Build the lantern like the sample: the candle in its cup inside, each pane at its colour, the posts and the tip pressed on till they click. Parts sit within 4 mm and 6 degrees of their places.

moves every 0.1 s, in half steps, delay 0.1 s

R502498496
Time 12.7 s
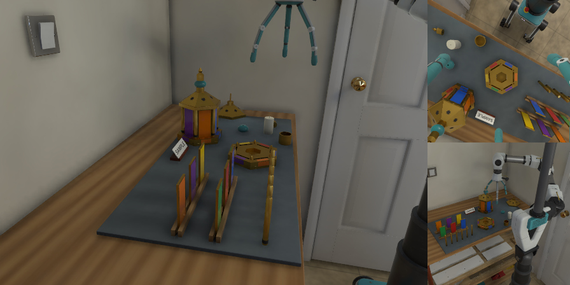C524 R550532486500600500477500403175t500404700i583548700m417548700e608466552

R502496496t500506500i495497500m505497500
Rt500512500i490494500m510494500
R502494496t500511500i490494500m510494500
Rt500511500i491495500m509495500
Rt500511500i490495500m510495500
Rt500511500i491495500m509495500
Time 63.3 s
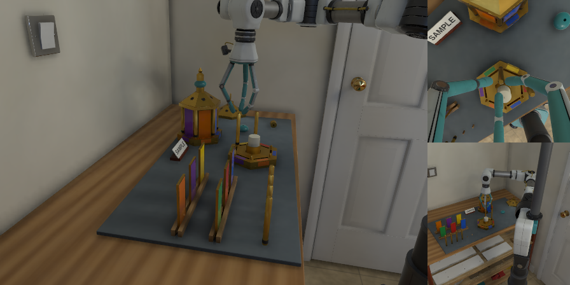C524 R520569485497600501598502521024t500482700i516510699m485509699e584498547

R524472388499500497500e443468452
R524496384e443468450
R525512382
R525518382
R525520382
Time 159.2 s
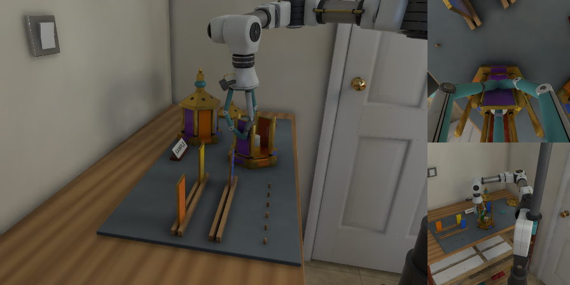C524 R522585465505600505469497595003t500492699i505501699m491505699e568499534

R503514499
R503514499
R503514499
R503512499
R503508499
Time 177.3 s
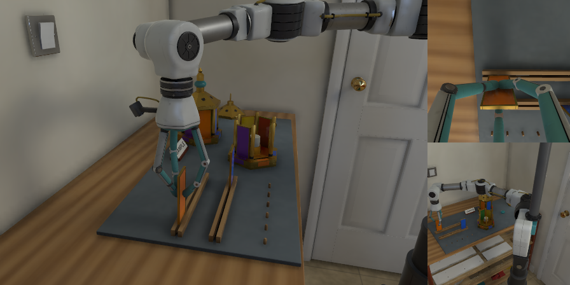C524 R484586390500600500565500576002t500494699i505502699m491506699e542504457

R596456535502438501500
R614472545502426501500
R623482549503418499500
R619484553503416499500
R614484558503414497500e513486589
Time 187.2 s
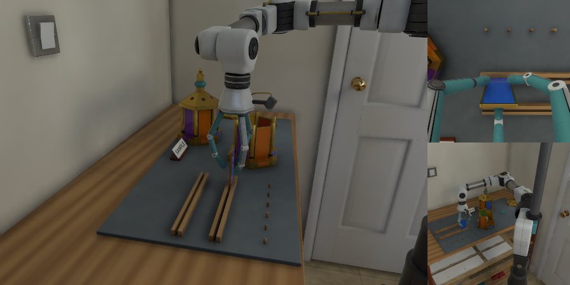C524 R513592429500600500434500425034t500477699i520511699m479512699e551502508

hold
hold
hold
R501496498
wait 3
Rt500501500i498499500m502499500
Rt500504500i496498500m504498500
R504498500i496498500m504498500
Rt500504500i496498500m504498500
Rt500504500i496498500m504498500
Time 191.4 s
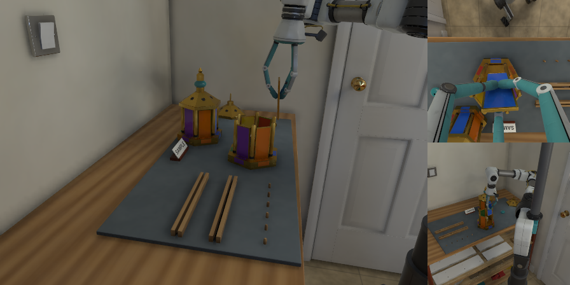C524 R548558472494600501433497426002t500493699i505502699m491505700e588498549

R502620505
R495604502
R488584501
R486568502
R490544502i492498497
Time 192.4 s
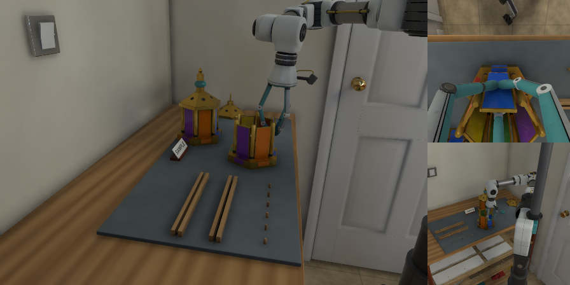C524 R546585474495600501433498426002t500494698i505502699m491505700e590500551

R504496495501496512500
R505496494502494514500
R507496494502494514500
R504496495
hold
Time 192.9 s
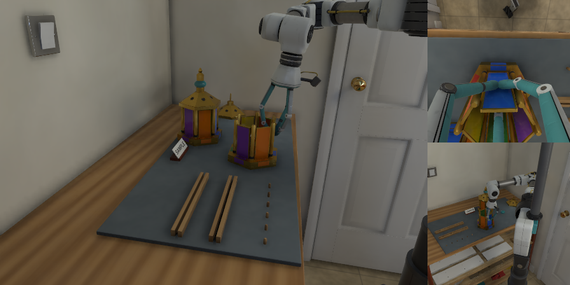C524 R546585473487599502436494424002t500494698i505502699m491505700e591500551

hold
hold
R503498499497502501500
R504500502495504502500
R504502502
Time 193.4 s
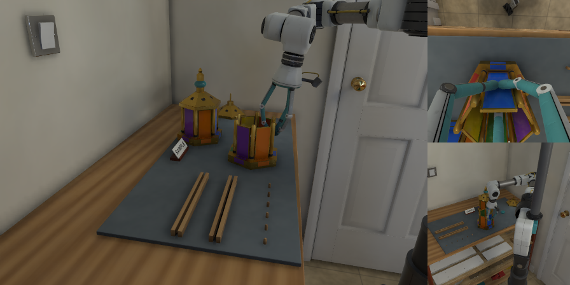C524 R546585473486599502436492424002t500494698i505502699m491505700e591500552

R504504502
R503508499
R503512499
R503514497
R503516499
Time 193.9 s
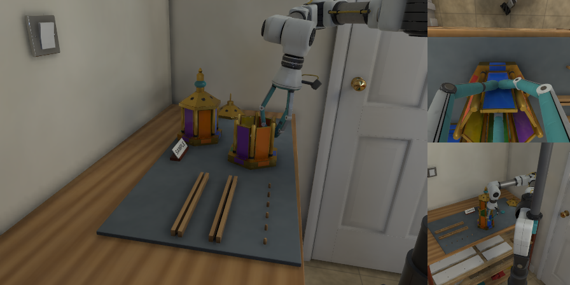C524 R546587473485599501435491425002t500494698i505502699m491505700e593501552

R503514499
R503512499
hold
hold
hold
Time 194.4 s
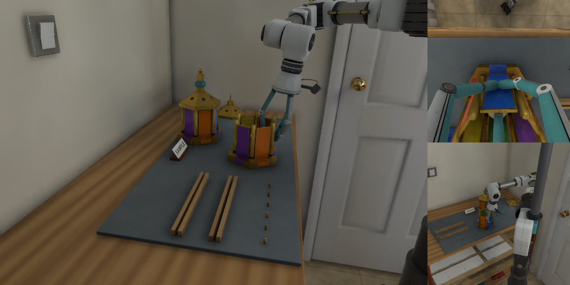C524 R546590473485599501435491425002t500494698i505502699m491505700e592501552

Ri493497498
Rt500498500i500501499m504498498
Rt500486501i511508501m493505499
Rt500479501i519512501m485509499
Rt500482501i518511501m485509500
R503498499
Ri503502500
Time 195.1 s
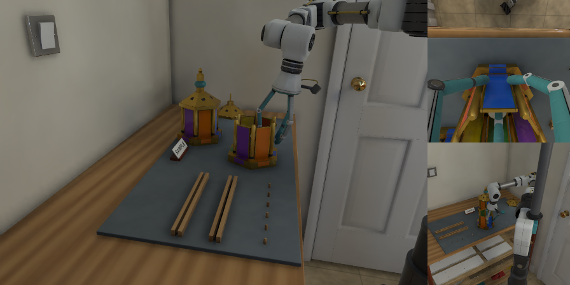C524 R546590473485599501435491425040t500473700i522513700m478513699e592501552

hold
R503494499
R503470499
R503440499e518502508
R502402501e522502510
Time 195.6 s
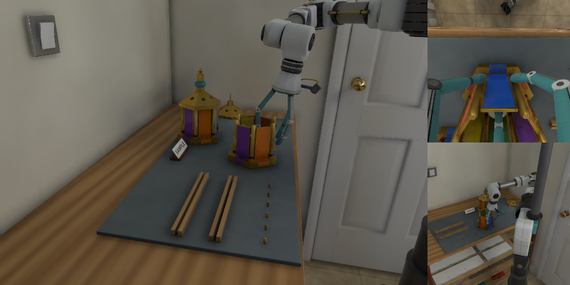C524 R546589474485599501435491425046t500471700i525515700m475515699e593501552

R503378508500502500500e526502511
R497372531498516499500e538504517
R488386560495534496500e552508521
R481422590494554495500e568516529
R477460610492566494500e578520531
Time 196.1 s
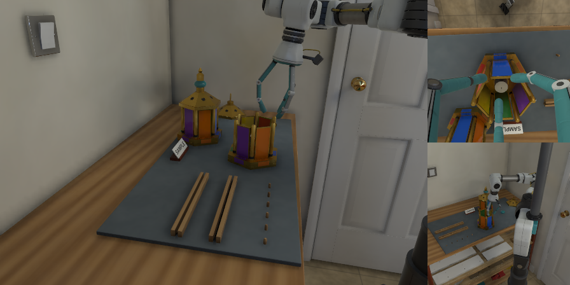C524 R545568478485599500430490430046t500471700i525515700m475515699e598501555

R473492624492566494500e582520528
R471510634494562495500e584522527
R467516641495558496500e574520520
R467520645495558496500
R467520645495556496500
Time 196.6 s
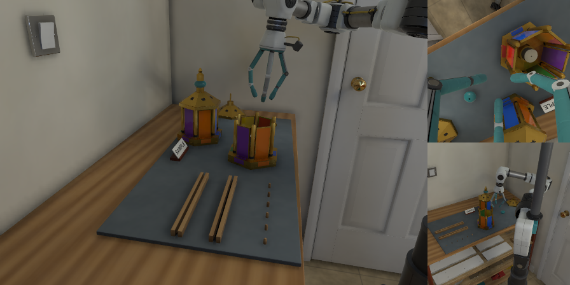C524 R539565502490600500406491467046t500471700i525515700m475515699e613505560

R467522645497556497500e544510509
R466520645497556497500
R466520645497556497500
R466520645497556497500e502500501
R467520645499556497500e492500499
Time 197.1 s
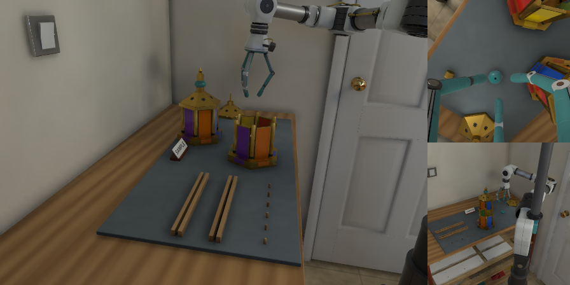C524 R532569532494600499400494506046t500471700i525515700m475515699e621506562

R468520644500556496500e482502496
R466520643500556496500e472496494
R466522643500556496500e456492491
R466520643502556496500e448492488
R466518643502556496500e433490483
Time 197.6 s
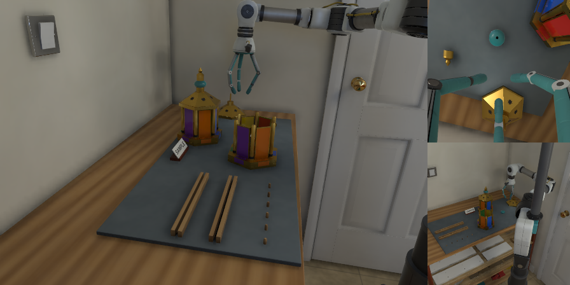C524 R526574561497600499410498544046t500471700i525515700m475515699e618506561

R469518637502552496500
R473516617501546498500
R479510591503536499500
R488504556
hold
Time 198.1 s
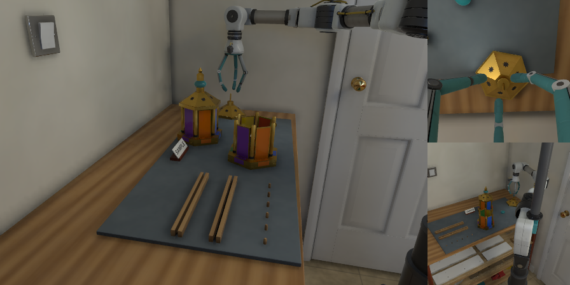C524 R519578588500600499430501572046t500471700i525515700m475515699e605504558

R501498507502504501500
R503496499502502501500
hold
hold
R503518493
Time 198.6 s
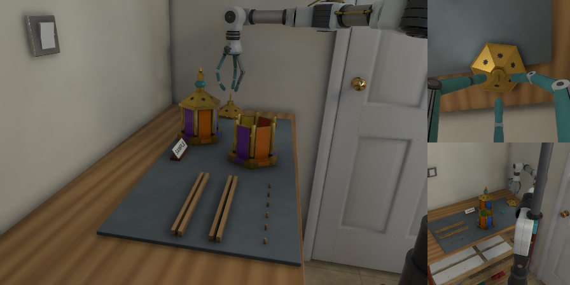C524 R518579592500600500434500575046t500471700i525515700m475515699e603503557

R503542493
R503564493
R504572495
R504564495
R506550496
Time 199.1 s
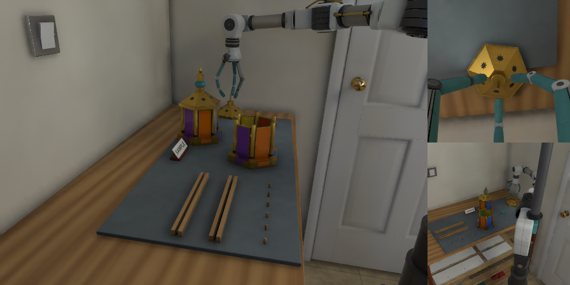C524 R518587591500600500434500575046t500471700i525515700m475515699e602503556

R504530495
hold
hold
hold
hold
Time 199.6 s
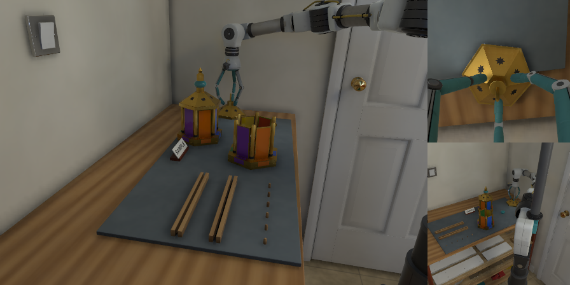C524 R518595591500600500434500575046t500471700i525515700m475515699e601504556

Rt500506500i496497500m504498500
R507496494
Rt500506500i496497500m504498500
Rt500506500i495498500m504498500
Rt500506500i495498500m504498500
R506496496t500506500i495498500m504498500
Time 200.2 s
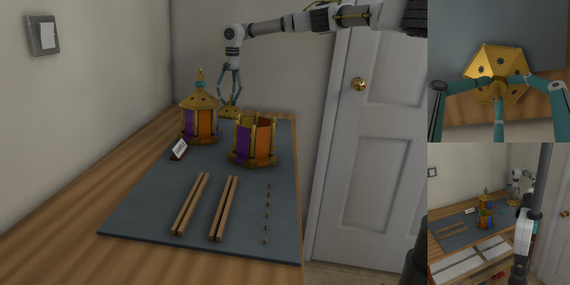C524 R518595591500600500434500575030t500480700i519511700m481512699e601504556

Rt500506500i496497500m504497500
Rt500500499i496497500m500499500
Rt500503499i498499499m502498499
Rt500509497i491495496m510494496
Rt500515495i486492494m517490494
Rt500513496
R505482494
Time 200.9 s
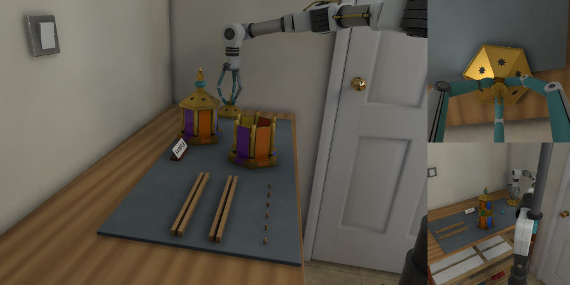C524 R518595591500600500434500575023t500485699i514509699m482511699e601504556

R505458494i486491495
R505424494500502500500e498500499
R506392496500504500500e500498500
R505368494500506500500t500513496i485491494m516489494
R506358487500508500500t500514495i483490493m518488493
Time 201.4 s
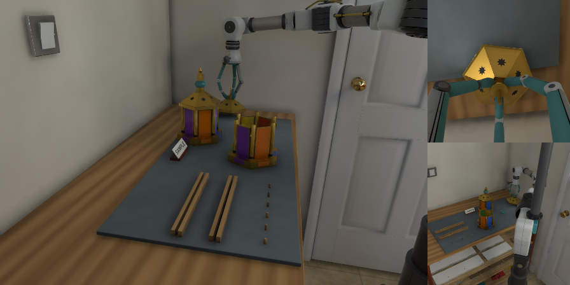C524 R518586591500600500435500576022t500485699i514509699m483511699e603504557

R508362468500508500500t500516494i481489492m521487492
R511376441501510498500t500517494i480489492m522486491
R515400413501510498500
R517432385501510498500t500516495i480488492e517506506
R520462369500510500500e522514505
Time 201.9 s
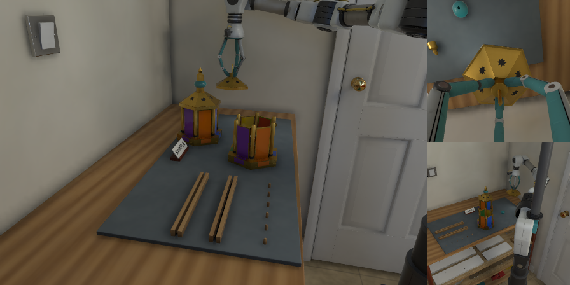C524 R519561584499600500439499579022t500486699i514509699m483511699e606502558

R521482360500508500500
R520490358500508500500
R521496356498508499500
R521498356498508499500e496504498
R521498356498508499500e488502497
